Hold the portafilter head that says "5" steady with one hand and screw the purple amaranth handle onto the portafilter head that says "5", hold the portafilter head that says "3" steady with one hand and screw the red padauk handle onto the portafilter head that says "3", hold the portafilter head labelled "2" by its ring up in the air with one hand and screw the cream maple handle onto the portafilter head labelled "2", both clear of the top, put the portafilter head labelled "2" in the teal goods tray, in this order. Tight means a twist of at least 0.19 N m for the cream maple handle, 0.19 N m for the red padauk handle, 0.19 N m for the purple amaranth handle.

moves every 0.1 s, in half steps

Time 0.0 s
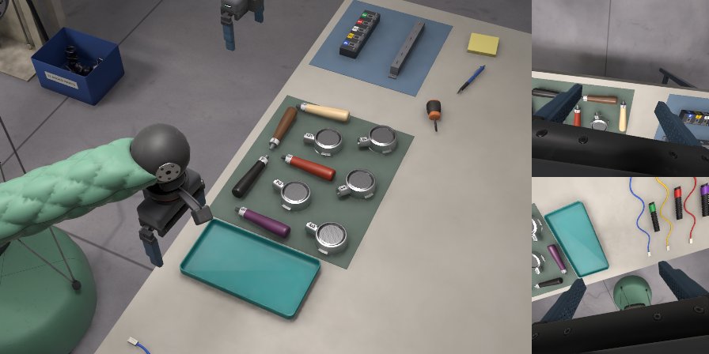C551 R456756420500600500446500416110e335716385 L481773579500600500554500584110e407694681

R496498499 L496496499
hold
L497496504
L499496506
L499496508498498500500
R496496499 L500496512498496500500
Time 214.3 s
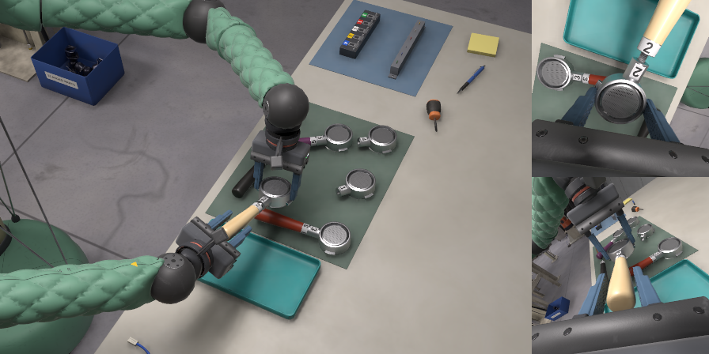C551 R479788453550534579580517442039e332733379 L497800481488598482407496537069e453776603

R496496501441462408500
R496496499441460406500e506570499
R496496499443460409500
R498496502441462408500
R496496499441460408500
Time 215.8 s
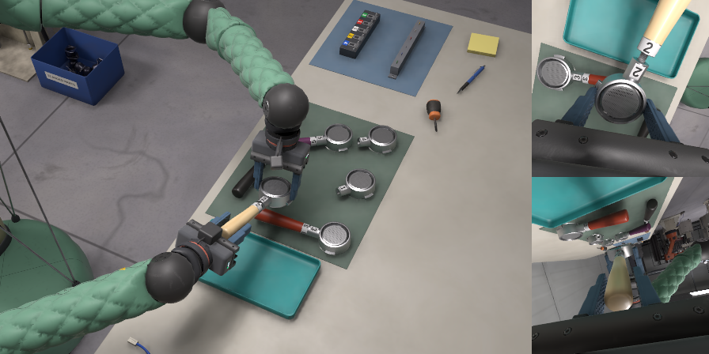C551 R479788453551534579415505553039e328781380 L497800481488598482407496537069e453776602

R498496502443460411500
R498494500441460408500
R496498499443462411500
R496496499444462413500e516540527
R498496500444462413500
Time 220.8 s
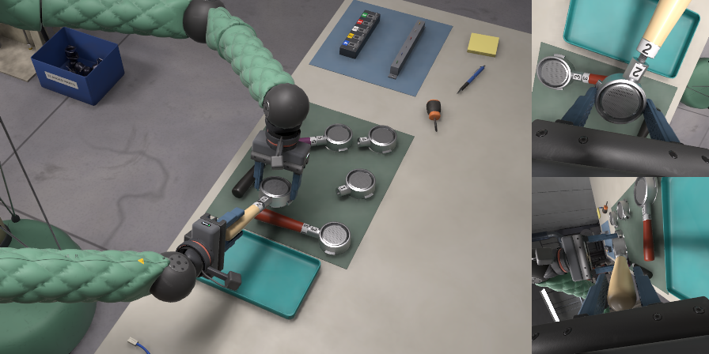C551 R480788453551535579488594467039e337715387 L497800481488598482407495537069e453776602

hold
hold
R496496499492496486500
R496496499478486464500
R496496499462474441500
R496498501447464420500
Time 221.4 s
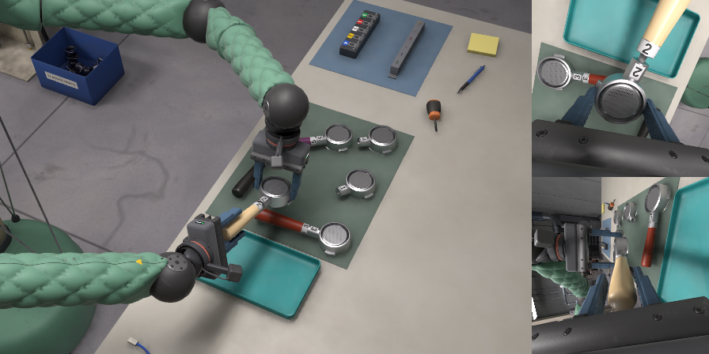C551 R480788453551534579516586452039e336719385 L497800481488598482407496537069e453776602

R496498499443460411500
R496498499441460408500
R498496500441462408500
R496496499441460406500
R496496501441460406500
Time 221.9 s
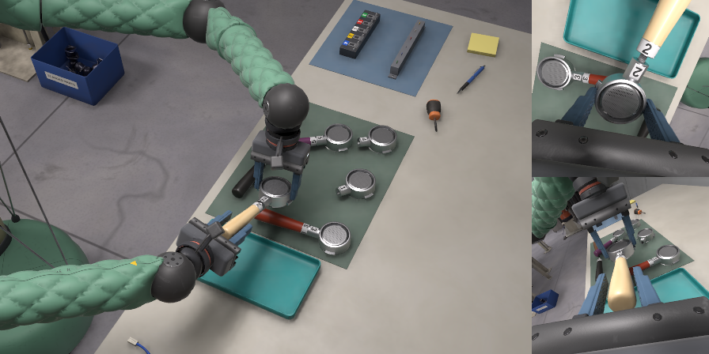C551 R479788453550534579584504445039e332736379 L497800481488598482407496537069e453776602

R498496500443462409500
R496496499441462408500
R496496499441460408500
R498496500441460408500
R498498500441462408500e510570510
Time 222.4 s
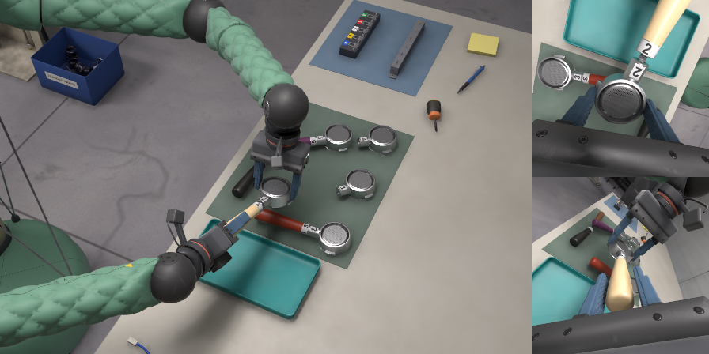C551 R479788453550534579556417500039e329753376 L497800481488598482407496537069e453776602

R496496499441462408500
R496496501441460406500
R496498501441460406500
R498496500441460408500e509562516
R496496499439460406500
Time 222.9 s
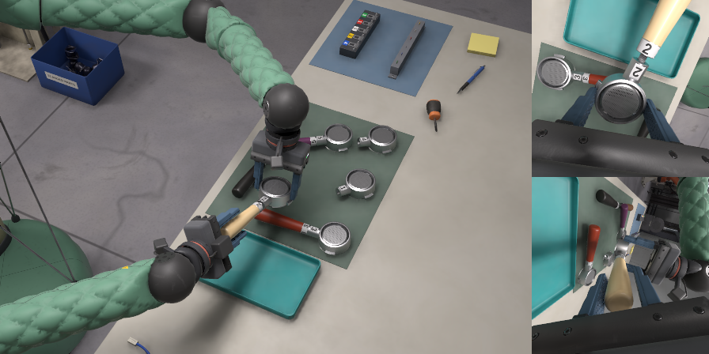C551 R479788453550534579467423554039e328768377 L497800481488598482407496537069e453776602

R498496500439460406500
R498494502441460408500
R496496501441460408500 L496494499
R496496501439460406500e514558527
R498496500441460408500
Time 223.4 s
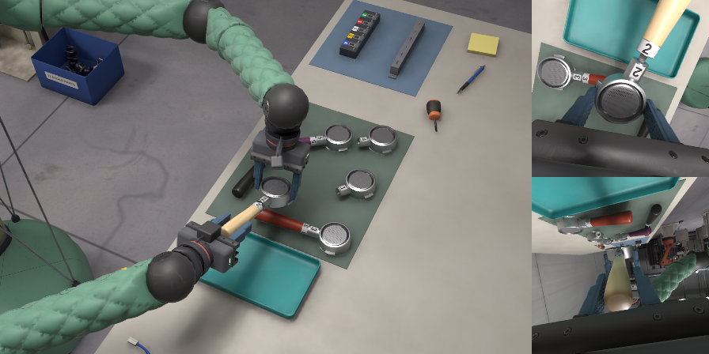C551 R479788453551535579414516548039e328783381 L497800481488598482407496537069e453776602

R498496500443460409500e516546527
R496498499443462411500
R496494499443462411500
R498496502442462413500
R498498502447464420500
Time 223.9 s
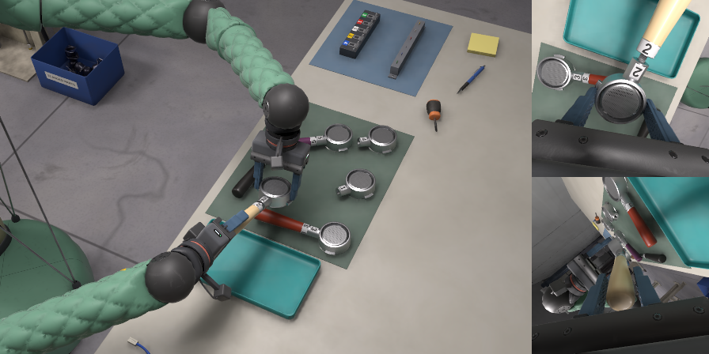C551 R479788453551535579456589489039e329793385 L497800481488598482407496537069e453776602

R498496500454468429500
R496496499468478450479
R496494499484490475500
hold
hold
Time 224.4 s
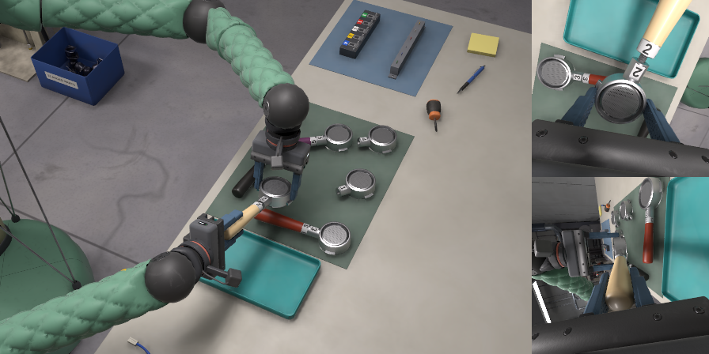C551 R479788453551535579497592461029e330798388 L497800481488598482407496537069e453776602

R498498502507504509500
R498498500521514530500
R498496500535524553500e509480497
R496496499548532573500
R496494501554536585500
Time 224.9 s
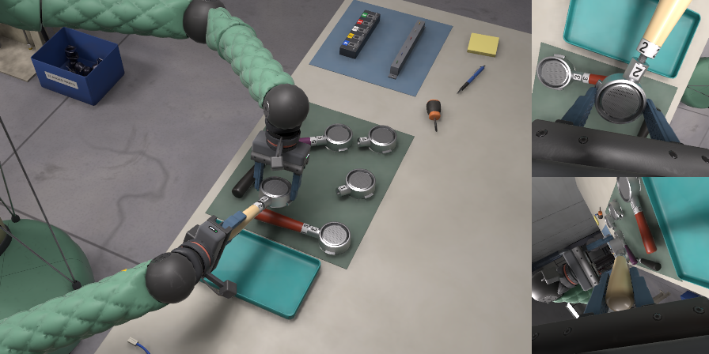C551 R480788453551534579457590489029e329793385 L497800481488598483407495537069e453776602

R496496501556536585500
R498496502556536587500
R498496502559538592500e511462494
R496496501559538592500
R496496501559538592500
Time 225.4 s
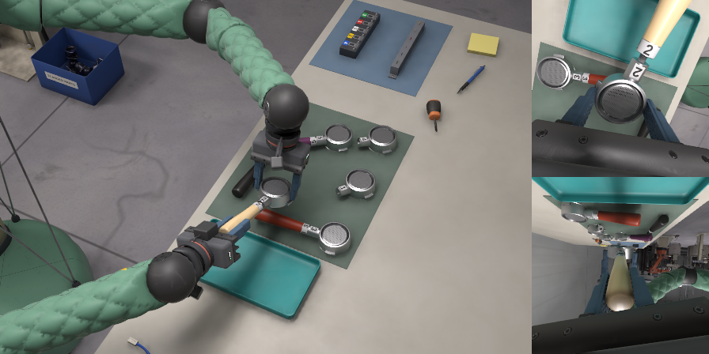C551 R480788453551534579414518548029e328783381 L497800481488598483407495537069e453776602

R496496501561538592500
R496496501561540594500e514456498
R496496501559538592500
R496496501561538594500
R495496503561538594500e518454503
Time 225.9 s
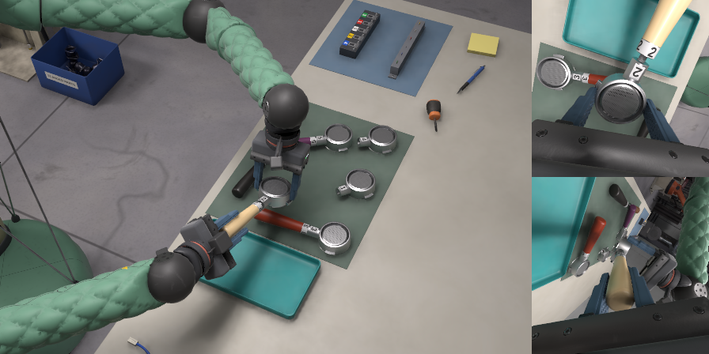C551 R480788453551534579465424555029e328769377 L497800481488598483407495537069e453776602

R495496503561538592500
R495494503561538592500
R495494503561536592500
R495494503561538594500
R495494503559538592500e524452514 Le499506482
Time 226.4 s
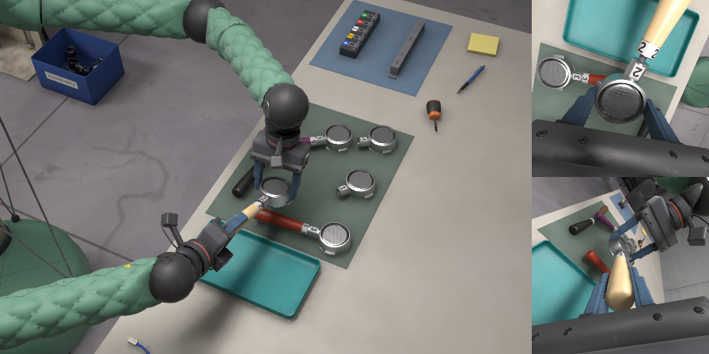C551 R480788453551534579556417499029e329753376 L497800481488598483407495538069e453776602

R495494503559536590500
R495496503561538590500e527454519 Le501504482
R497496504561538592500
R498494502561538592500
R497494504561538592500
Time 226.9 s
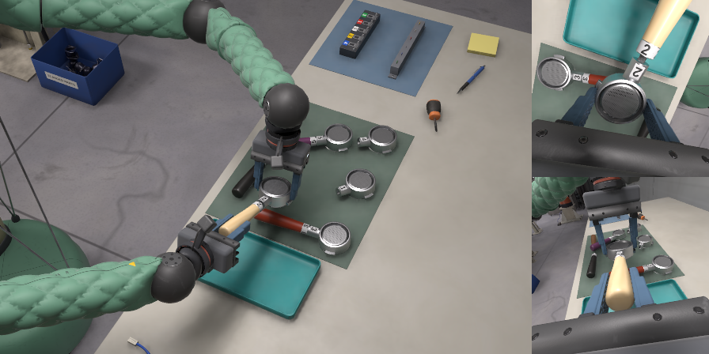C551 R480788453551534579583503445029e331736378 L497800481488598482407495537069e453776602

R495494503561538592500
R495494503561538592500
R497494504561538592500
R498496502559536590500
R498496502548530573500
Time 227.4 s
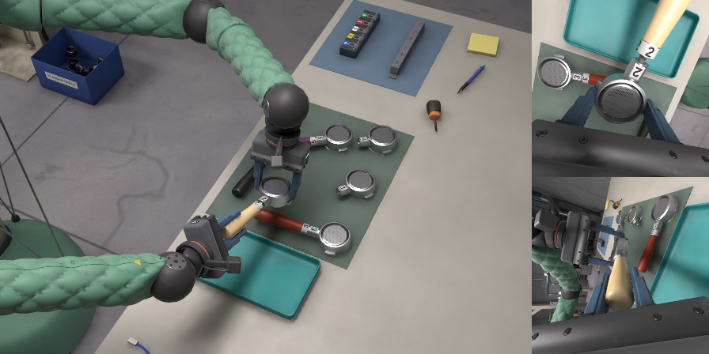C551 R480788453551534579527581448029e335721384 L497800481488598482407495537069e453776602

R496496501539524558500
R496494501521512532500
R496496501507502509500
hold
hold
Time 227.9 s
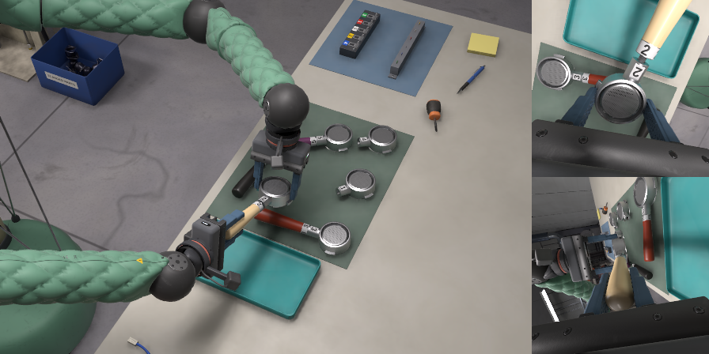C551 R480788453551535579488593467029e337716387 L497800481488598482407495537069e453776602

R496496501500498500510
hold
hold
R498496500
R498496500497496493500
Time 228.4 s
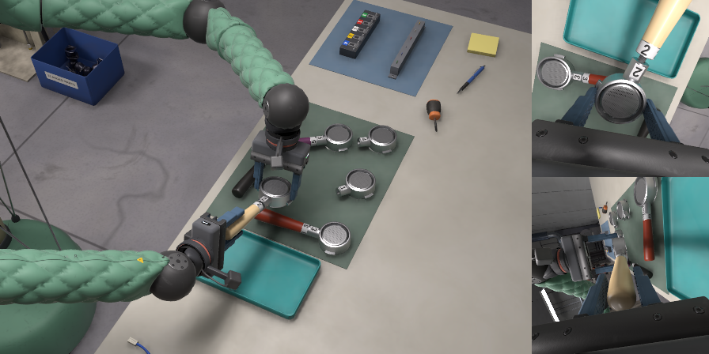C551 R480788453551535579488593466039e337716387 L497800481488598482407496537069e453776602

R496496499484488473500
R496498497468478450500
R496498499454470429500
R496496499444464413500
R496496499441460408500
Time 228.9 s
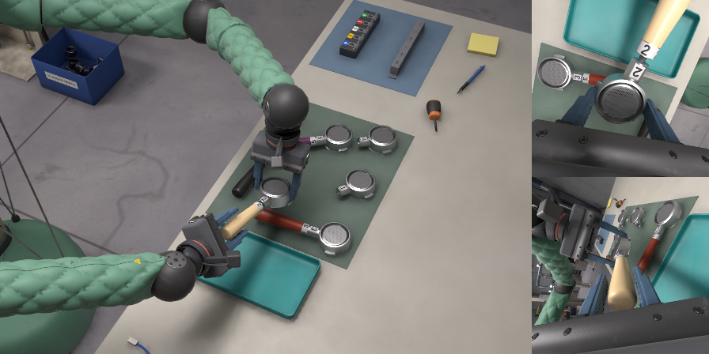C551 R480788453551534579545568442039e334726382 L497800481488598482407496537069e453776602

R496496499441460408500e506570491
R498496500441460406500
R498496502441460408500
R496498499441462410500
R496496497441462408500
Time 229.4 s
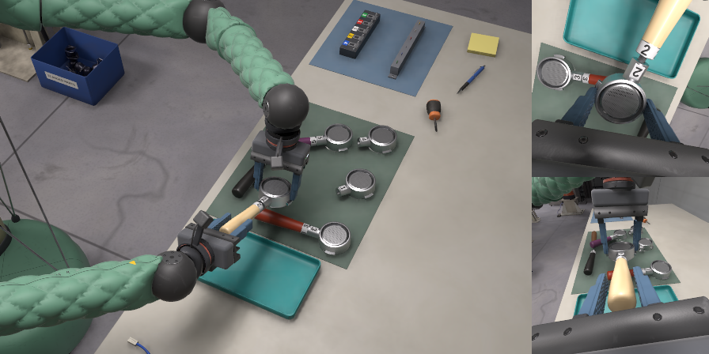C551 R480788453551535579586472457039e331741378 L497800481488598482407496537069e453776602

R496496499441460406500
R498496502443460409500
R498496502441460406500e510572510
R496496499441460408500
R496496499441462408500
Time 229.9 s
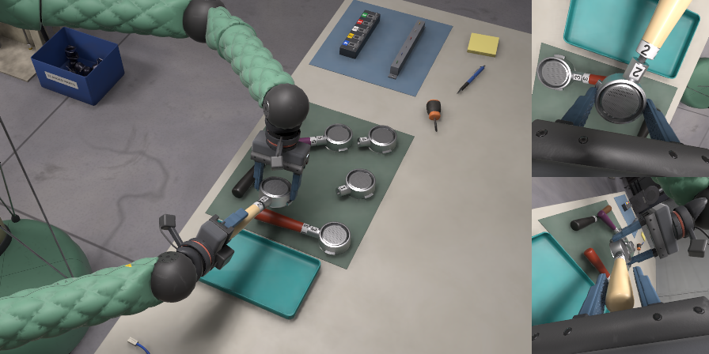C551 R480788453550534580531407520039e329757377 L497800480488598482407496537069e453776602

R496498499439460406500
R498496500441460406500
R498496500441460406500
R496498501441460406500e513562520
R496496501441460408500
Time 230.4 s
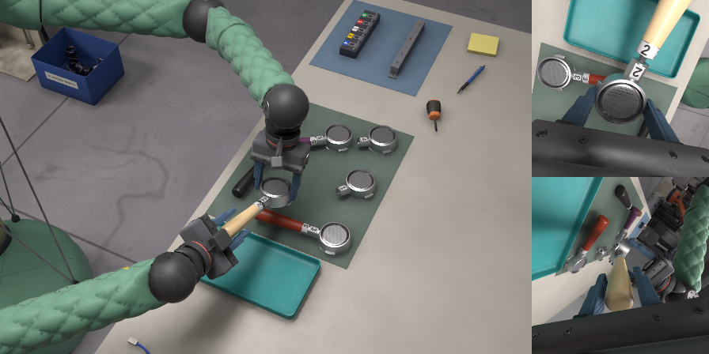C551 R480788453550534579441447560039e328774379 L497800481488598482407496537069e453776602

R498496502439460406500
R498494500441460406500
R496498499441460408500
R496498499439462408500e514548525
R498496502443462411500
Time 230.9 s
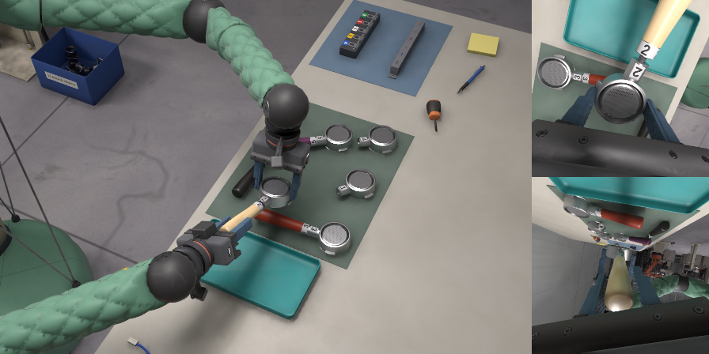C551 R480788453551535579418548532039e329787382 L497800481488598482407496537069e453776602

R498494502444462413500
R498496500444462413500e517540529
R496496499446462415500
R496496499452468425500
R496498501460474438480
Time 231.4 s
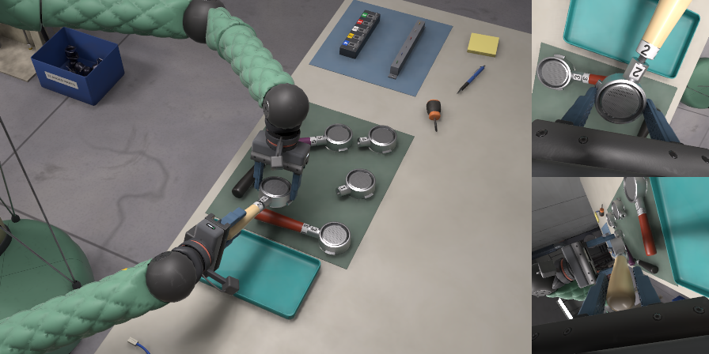C551 R480788453551534579480594472039e330797387 L497800481488598482407496537069e453776602

R498496500476484463500
hold
hold
R496496499502502502500
R496496499515510521500
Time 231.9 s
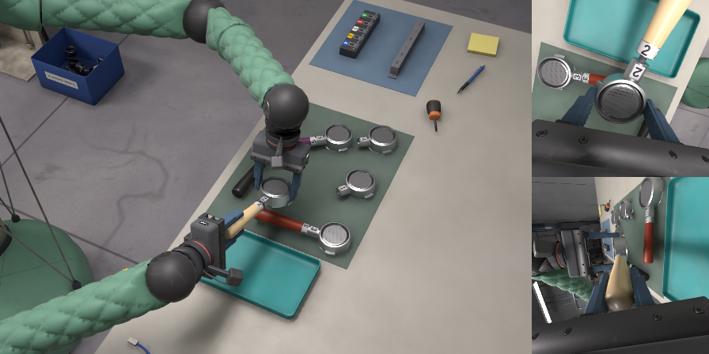C551 R480788453551534579496592462029e330798388 L497800481488598482407495537069e453776602

R496496499531520546500e510484500
R498496500543528566500
R498494500551534580500
R496496501556538587500
R496496501556538585500e509470493
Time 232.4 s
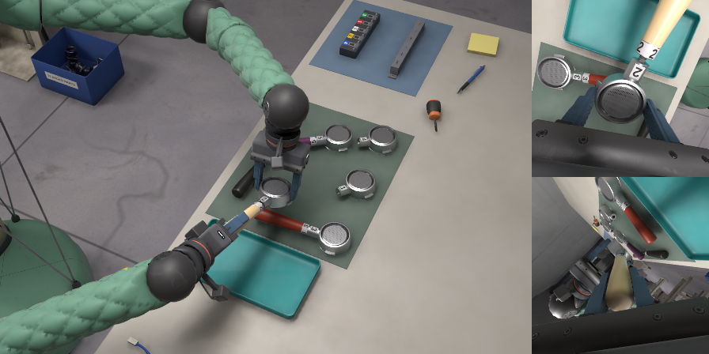C551 R480788453551534579435576508029e329791385 L497800481488598483407495537069e453776602

R496496499559538590500
R496496499559538592500
R496496501559538592500e511462496
R496496501559538592500
R496496501559538592500
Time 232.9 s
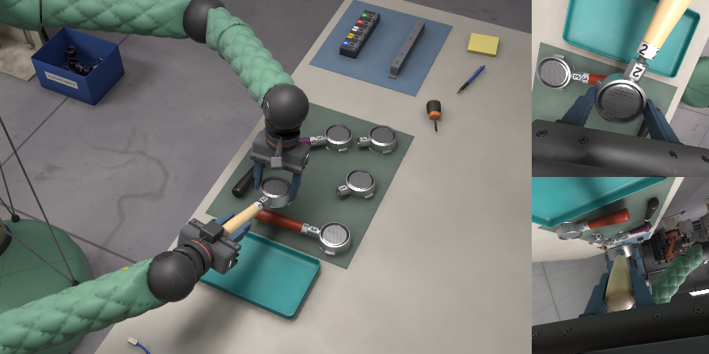C551 R480788453551534579420484558029e328779380 L497800481488598483407495537069e453776602

R496496501561538592500
R496496501561538592500e518458501
R494496501561538592500
R493494503561538594500
R495494503561538594500
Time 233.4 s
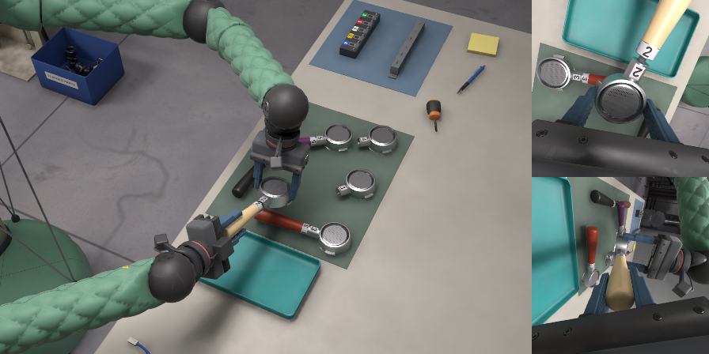C551 R480788453552534579495410542029e328765377 L497800481488598483408495538069e453776602

R495494503561536592500e519450507
R495496503563538592500
R496494501561538594500
R496492501561538594500
R495494503559538592500
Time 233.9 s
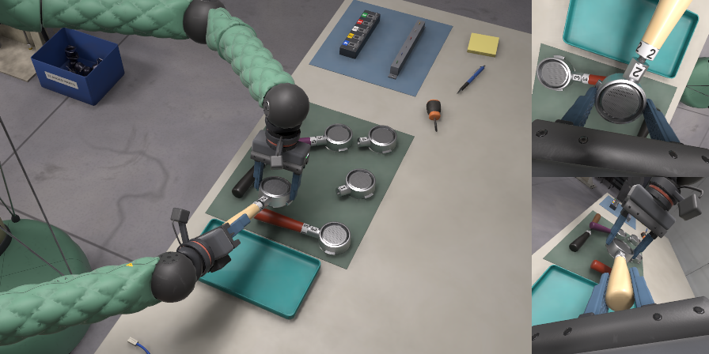C551 R480788453551534579575438478029e330748377 L497800481488598482407495538069e453777602

R495496503559538590500
R496496501561538592500
R496494501561538594500
R498494502559538592500
R498494502559538592500
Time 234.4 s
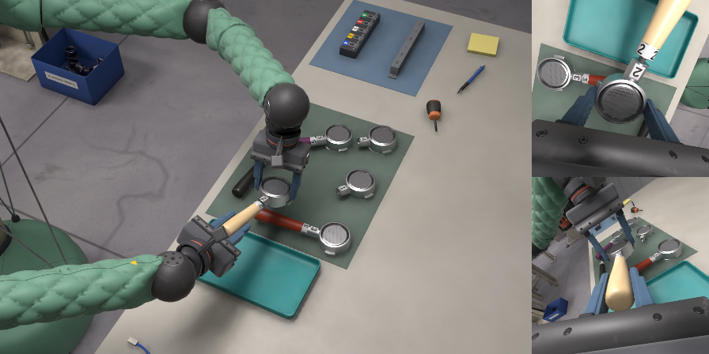C551 R480788453551534579575526439029e332732380 L497800481488598482407495537069e453777602

R496496501559538590500
R496496501561538592500
R496496501553532580500
R496494501543526566500
R496494501529516542500
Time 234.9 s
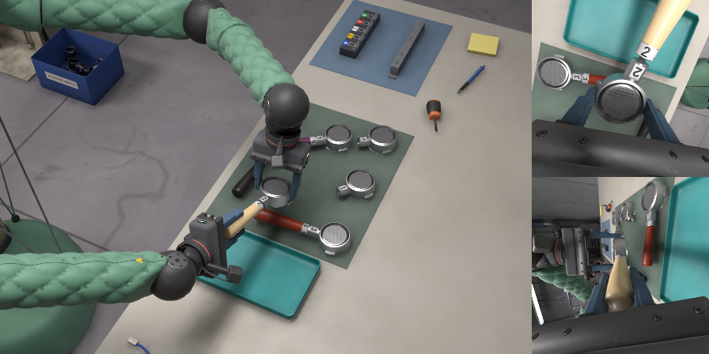C551 R480788454551535578496592462029e336718386 L497800481488598482407495537069e453777602

hold
hold
R496496499502498500510
hold
hold
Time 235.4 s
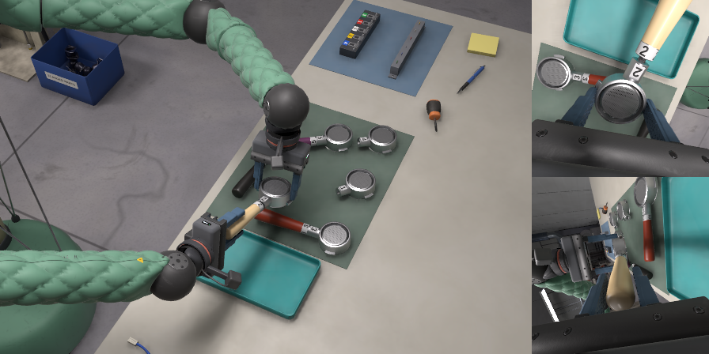C551 R480788454551535579488593466039e337717386 L497800481488598482407495537069e453777602

hold
R496496499500500498500
R496496499489492482500
R496498499473482459500e513536498
R498500500458472436500
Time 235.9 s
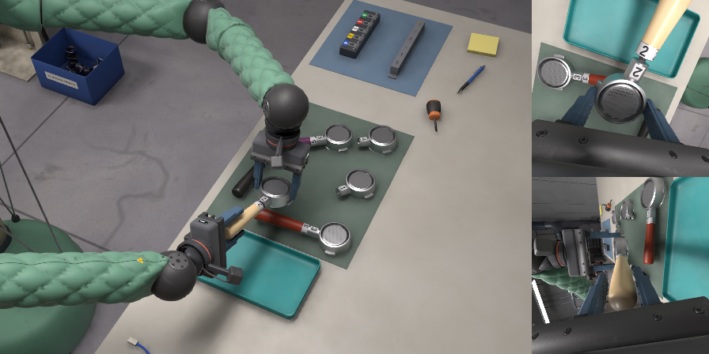C551 R480788454551534579505590458039e336719385 L497800481488598482407496537069e453776602

R498496500447464418500
R496498497443462409500
R496496497441462408500
R496496499441462408500
R496496501439460408500
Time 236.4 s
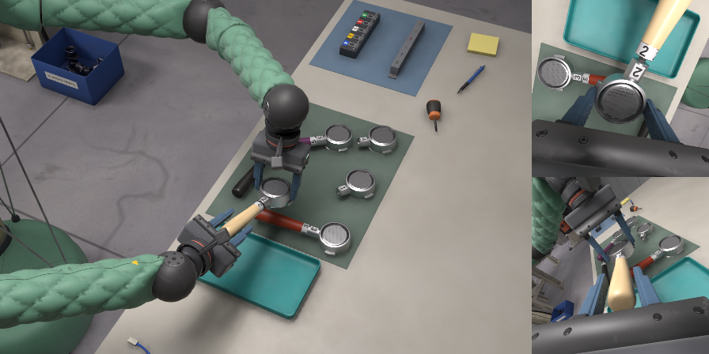C551 R480788453551534579577522441039e332735379 L497800480488598482407496537069e453776602

R496498501439460406500
R498496500441460408500
R498498498441460408500
R498496500441460408500e511568508
R496496501441460406500
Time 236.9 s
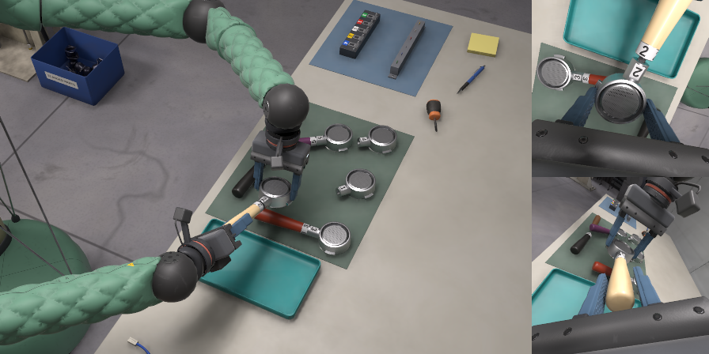C551 R480789453550534579568427489039e330751377 L497800480488598482407495537069e452776602

R496494501441460406500
R496500499441462408500
R498496500439460406500
R498496500441460408500
R498496500441460408500e513566519
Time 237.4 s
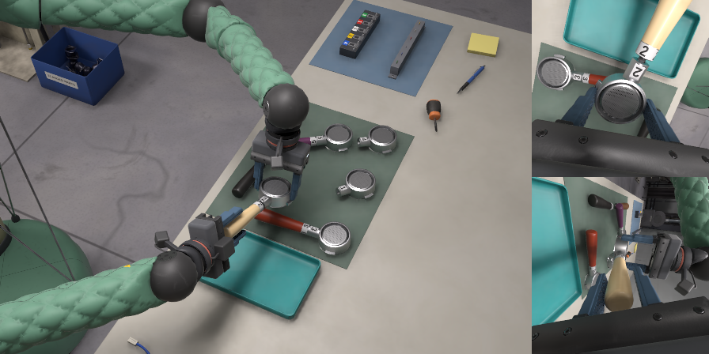C551 R480788454550535579481415549039e329768378 L497800481488598482407495537069e452775603

R496496499441460408500
R496498501441460408500
R498494502441460406500e514556525
R498498500441460406500
R496496499441460408500
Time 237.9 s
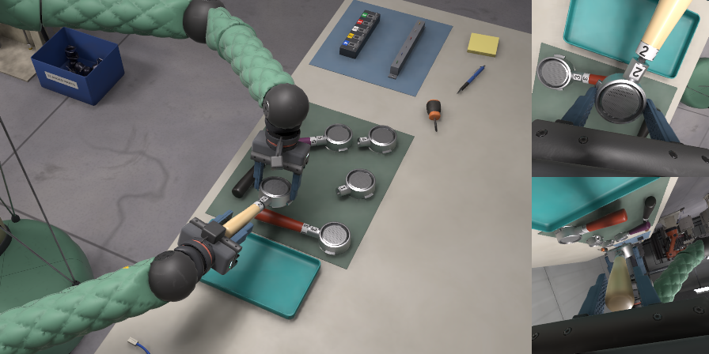C551 R480788454550535579416499554039e329781381 L497800481488598482407496537069e453776602

R496498499441460408500
R498496500441460408500e517548529
R498496500443462411500
R498496500444462411500
R496496501443460411500
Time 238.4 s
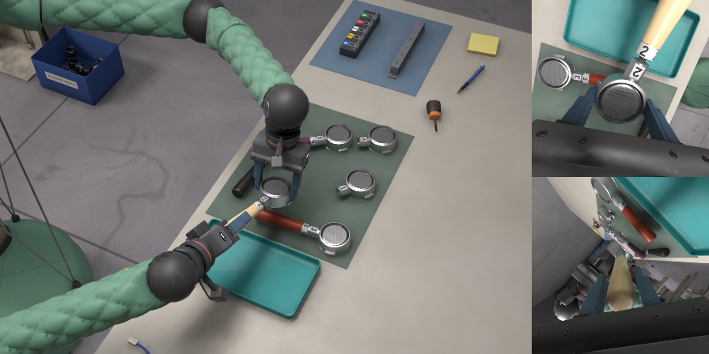C551 R480789453551534579444583500039e330793386 L497800481488598482407496537069e453776602

R498496502447464420500e516530525
R498496500457472434500
R498496498471482454479
R496496499488490478500
hold
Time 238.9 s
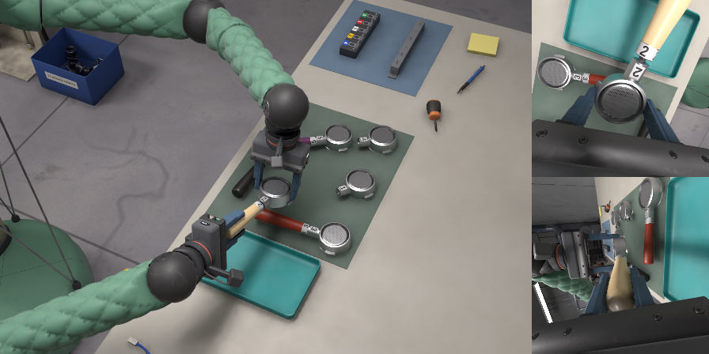C551 R480789453551534579497593462029e330799389 L497800481488598483407496537069e453776602

R496496501500500500500
R496496501508506514500
R496496501524516537500
R498496500538524559500
R498496500550532576500
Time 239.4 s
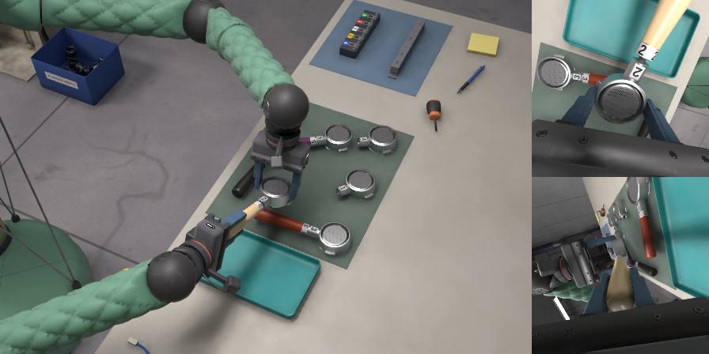C551 R480789453551534579477594474029e330796387 L497800481488598483407495537069e453776602

R496496501556536585500e509468493
R496496501558538587500
R496494501558536587500
R496496501559538590500
R498496502559538592500
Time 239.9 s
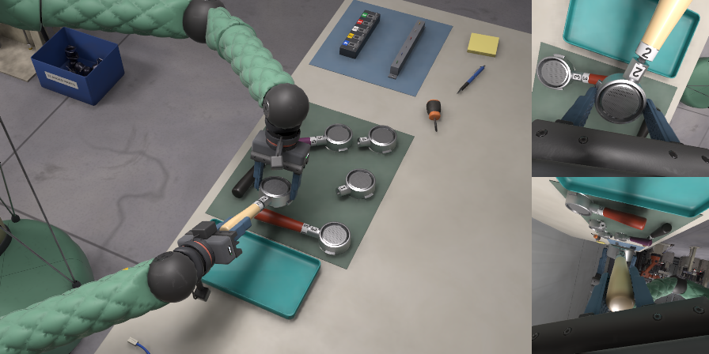C551 R480789454551534579417543535029e329786383 L497800481488598482407495537069e453776602

R498496502559538592500e513460496
R496496501561540594500
R496494501559538592500
R496496501559538592500
R498496502559538592500e514454500
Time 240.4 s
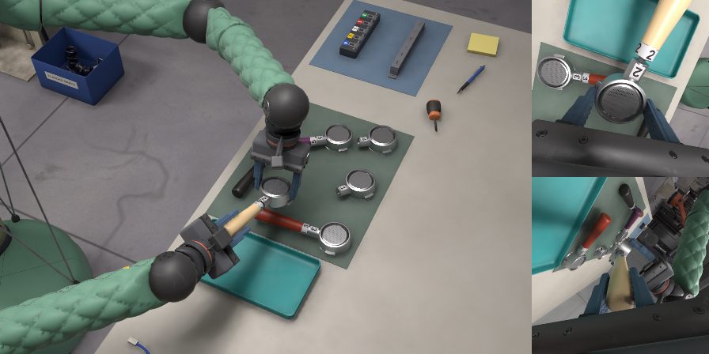C551 R480789454551534579452435559029e329773378 L497800481488598482407495537069e453776602

R498496502559538592500
R498494502561538594500
R496494501561538592500
R496496501561540594500
R496494499561538592500
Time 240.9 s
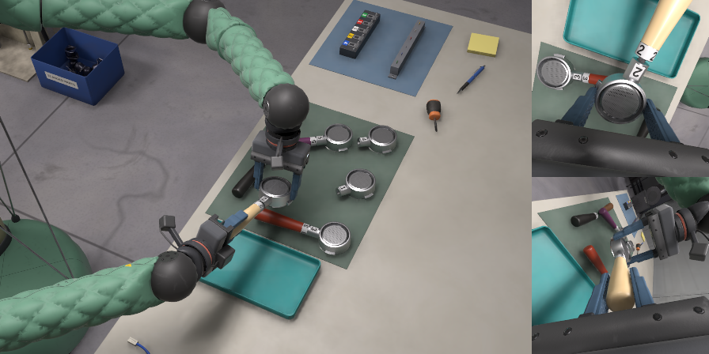C551 R480789454551534579544411511029e329757377 L497800481488598483407495537069e453776602

R498496502561538590500e522456514
R498496502561540592500
R496494501559538590500
R496500501559538590500
R498494500561540592500
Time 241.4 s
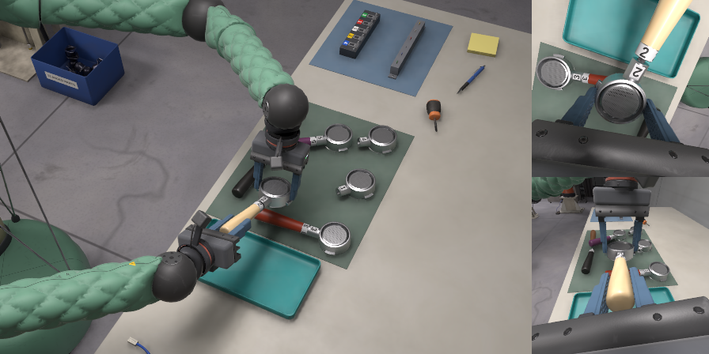C551 R480789454551534579586487450029e331741378 L497800481488598483407495537069e452775603

R498494500559538592500
R498496500561538594500
R496496501561538592500
R496496501559540592500
R496496501556536585500
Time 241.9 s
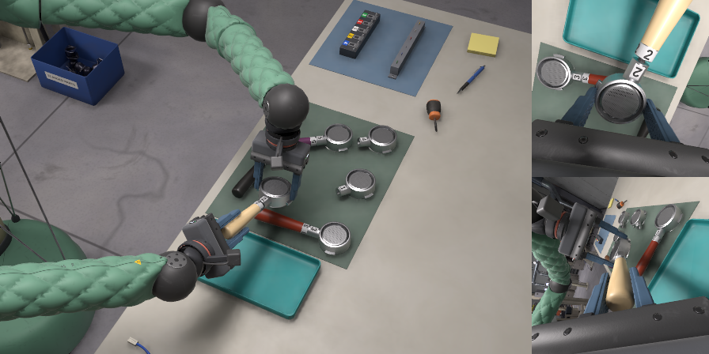C551 R480789454551534579531578446029e335725382 L497800481488598482407495537069e452775603

R496496501548530571500
R496496501535520553500
R498494500518508525500
R498496502
hold
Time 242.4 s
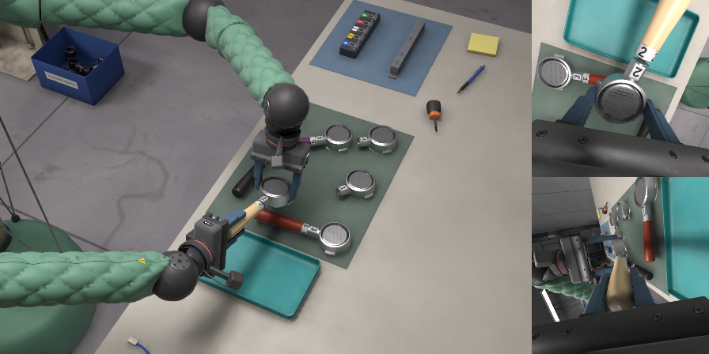C551 R481789454551535579488594467029e337718386 L497800481488598482407495537069e452775603

R496496501
R496496501500500498510
hold
hold
R496496499502498500500
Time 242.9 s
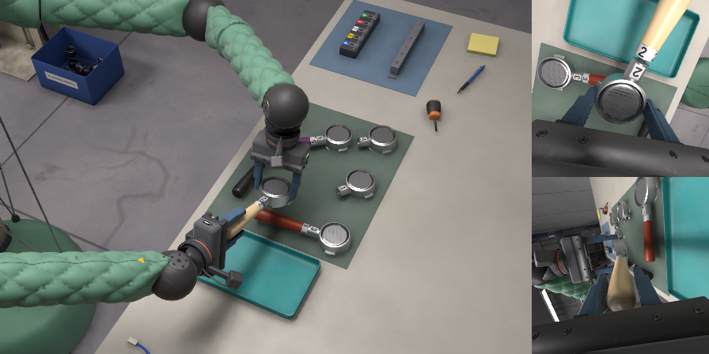C551 R480788454551534579488594467039e337718386 L497800481488598482407496537069e452775603

R496496499495494491500
R498496500479486468500
R496498499463476445500
R496498499452468425500
R496496497444462411500
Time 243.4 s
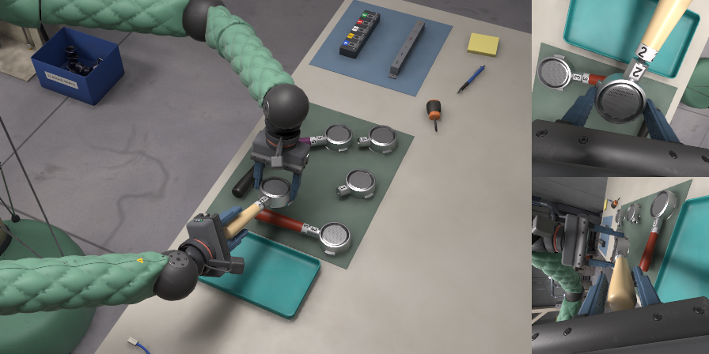C551 R480788454551534579530579447039e335725383 L497800481488598482407496537069e452775603

R496498497441460408500
R496496499441462408500
R496496501441462408500
R496496501439460406500
R498496500441460408500
